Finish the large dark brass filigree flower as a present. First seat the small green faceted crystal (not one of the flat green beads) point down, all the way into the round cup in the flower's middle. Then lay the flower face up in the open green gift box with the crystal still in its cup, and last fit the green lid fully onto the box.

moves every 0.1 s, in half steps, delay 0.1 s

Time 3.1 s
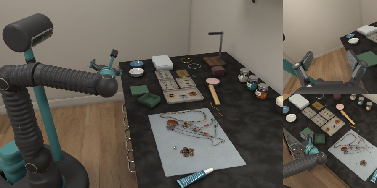C530 R452609500487507599591539509096e366603464

hold
R502504501497498493500
R504510505493492481500
R506520509488486468500
R509528511483480457500
R512532511480476451500
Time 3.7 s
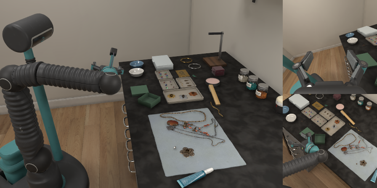C530 R453612501482516597596525514096e368603464

R514532512479474445500
R515530510480472443500
R516528508481468446500
R518528505484466448500
R518524505484464448500
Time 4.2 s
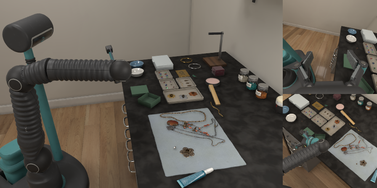C530 R457620503472543586591483538096e377604463

R521522504484462451500
R522520503484458451500
R526520501485456454500
R525516502487456455460
R529516503487454458460
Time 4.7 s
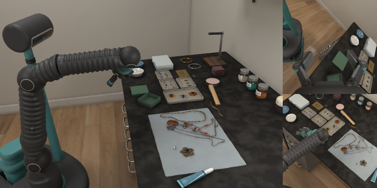C530 R463626504468567567557457570096e386605464

R531514501487452458460
R533512501488450461500
R535510502487448462500
R537512503486448464460
R538512504487446465460
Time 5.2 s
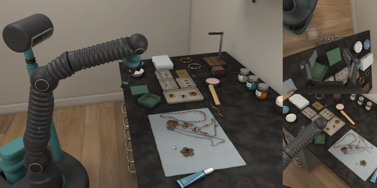C530 R472629504470585544504455589068e396608468

R540510505488446468460
R542510506486444471460
R542508506484444473460
R545508508484442473464
R547510509483442474500
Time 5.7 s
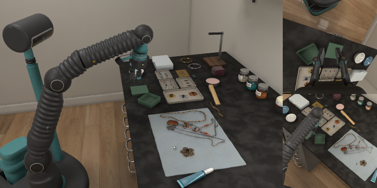C530 R482631506479596520449472582023e407612473

R547512512481442478500
R547512512480440479500
R548510515481440482500
R549510516479440484500
R550514519477442484500
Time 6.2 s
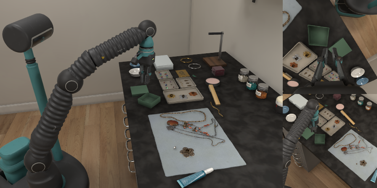C530 R495634509493600496411496546013e416618482

R548514522476442486500
R548514525474440488500
R550516526472440491500
R549516528469442492500
R548518529468444493500
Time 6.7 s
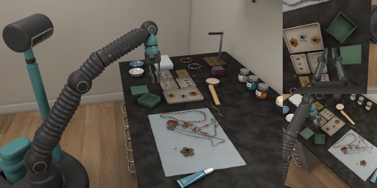C530 R508638515511596474401510493013e423624491

R545516533467444495500
R543518536466446497500
R539516535468450498500
R532512528473460497500
R523508520482470498500
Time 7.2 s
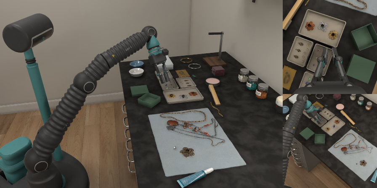C530 R519642524530585457415503447013e426630501

R514504512489482498500
R507502504496492499500
R502500501
hold
R498498499
hold
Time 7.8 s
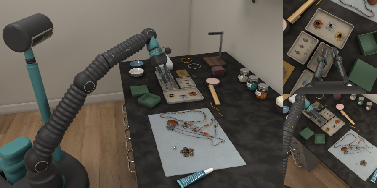C530 R521643526536582455422500438013e425631503

hold
hold
R498514499500496500500
R496530499500492500500
R496530499
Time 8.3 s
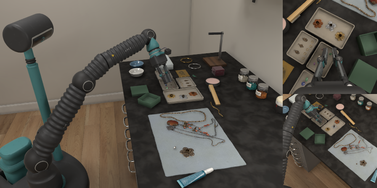C530 R521645526536582456423500436013e424630502

R497524501
R500520500
R498516499
R500510500
R500504500
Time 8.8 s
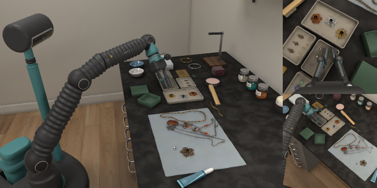C530 R521651526537582456424500435013e420626500

R500502500500498500500
R498500499
hold
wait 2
R500500500500500500496
hold
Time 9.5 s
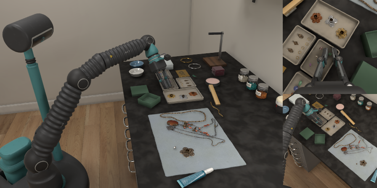C530 R521651526538582457425500434013e420626500

hold
hold
hold
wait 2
R499482497
R501468491
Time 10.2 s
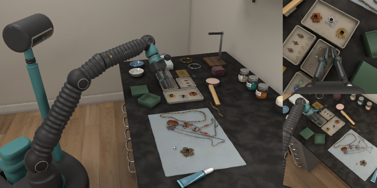C530 R521651526538582457425500434010e420626500

R501464469498498496500
R505470446494496494500
R504468418491494492500
R507472403491492492500
R506474391489490491500
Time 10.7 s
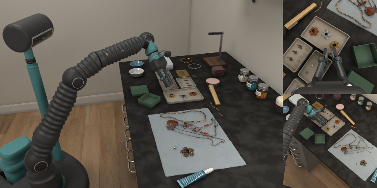C530 R522643513542578454427500432010e417622494

R507480389489490491500
R506484386489492488500
R508488387489492488500
R508494387489492488500
R508498387491492489500
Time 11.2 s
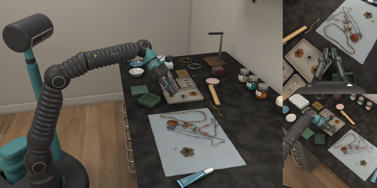C530 R524639484553569451433500426010e404612480

R506502386491492489500
R506506386491490489500
R507510389492490487500
R507512389490492486500
R507514389490492486500
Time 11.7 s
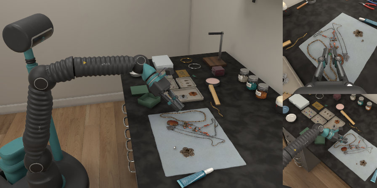C530 R525640455564559451439500421010e394607469

R507516389491492489500
R508516395492492490500
R507516406492492490500
R506512427494492491500
R503508449496496492500
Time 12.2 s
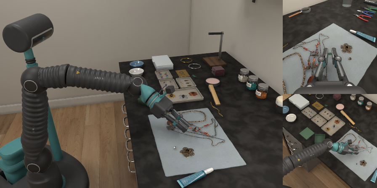C530 R527644429572549452445500417010e389606463

R501504474498498496500
hold
R500498500
hold
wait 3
R498504482
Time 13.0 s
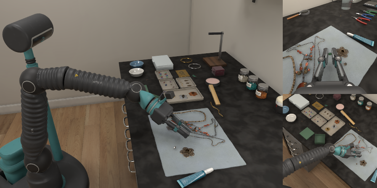C530 R527645424574547452446500416010e389606462

R494508462
R492510447
R492510447
R493512457
R494512472
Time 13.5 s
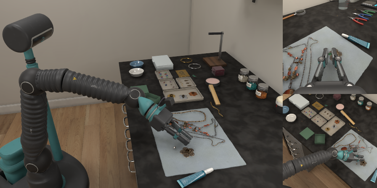C530 R526647415574547452446500416010e389606460

R499512487
R499512494
R500508500
hold
R500500500
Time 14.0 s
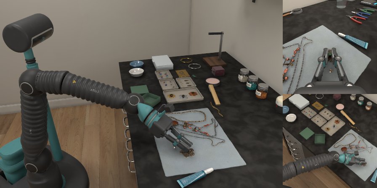C530 R525650411574547452446500416010e389606459

hold
hold
R500500500
hold
hold
R500500500500500500512
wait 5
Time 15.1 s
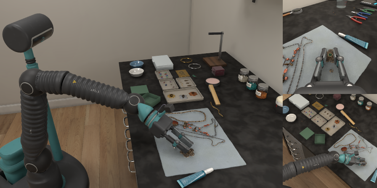C530 R525650411574547452446500416022e390606459

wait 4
R500500500502500501500
R500502500502500504500
R498502499503500507500
R500502500504500508500
R500500500506500506500
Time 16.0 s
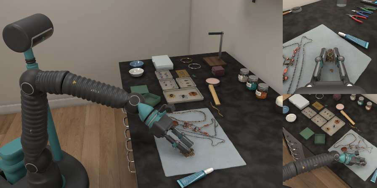C530 R525650411573549453446500416022e390606459

R500502500504500505500
R498502499504500505500
R500502500503500507500
R500500500503500507500
R500500500504500505500
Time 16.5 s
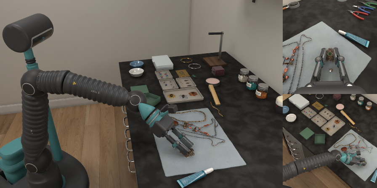C530 R525651411570555455446500416022e391606458

hold
R500500500502500501500
hold
hold
hold
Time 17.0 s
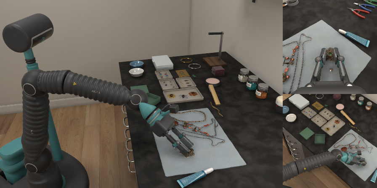C530 R525651411569558456446500416022e392607458

R500500500500500500488
hold
hold
hold
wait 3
R501502498500500500496
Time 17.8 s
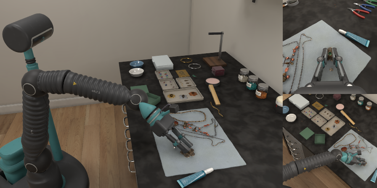C530 R525651411569557456446500416013e392607458

hold
hold
R500502500500500500510
R500502500500500500508
hold
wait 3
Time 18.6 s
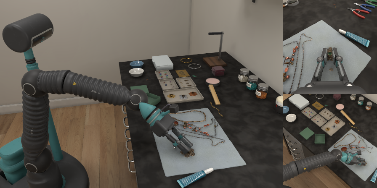C530 R525651411569557456446500416020e392607458

hold
R499500497
R499502497
hold
R500502500
R500502500500500500489
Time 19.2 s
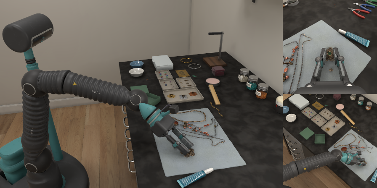C530 R525651411569557456446500416021e392607458

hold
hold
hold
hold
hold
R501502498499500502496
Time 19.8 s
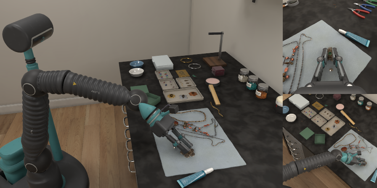C530 R525651411569557456446500416014e392607458

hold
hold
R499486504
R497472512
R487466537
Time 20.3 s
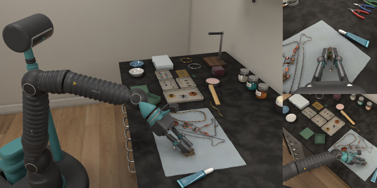C530 R525649411569557456446500416013e392607458

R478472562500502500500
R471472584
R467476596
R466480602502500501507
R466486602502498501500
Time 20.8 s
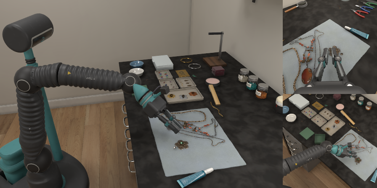C530 R519642430569557455445500416010e384605463

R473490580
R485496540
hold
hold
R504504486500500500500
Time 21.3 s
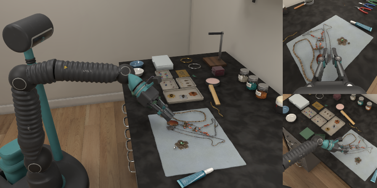C530 R514641443569558456446500416010e378604465

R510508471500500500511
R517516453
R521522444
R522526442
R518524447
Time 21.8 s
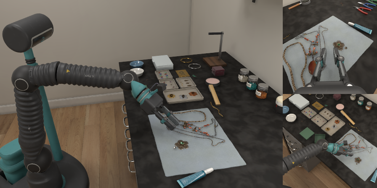C530 R518644433569558456446500416021e381604464

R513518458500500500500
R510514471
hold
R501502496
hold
